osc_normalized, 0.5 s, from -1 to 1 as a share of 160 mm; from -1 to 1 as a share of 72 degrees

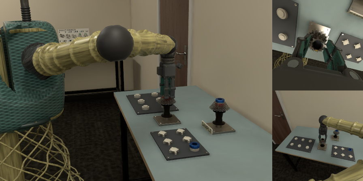R 609 -399 145, -1 1 -100, -22 -98 -1, 51. Base. Camera -95 -1577 564, 40 87 -28, 91 -42 -3

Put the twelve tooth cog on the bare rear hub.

[-0.001, 0.005, -0.016, -0.002, -0.006, 0.000, 0.27, 0.000, 0.000, 0.000]
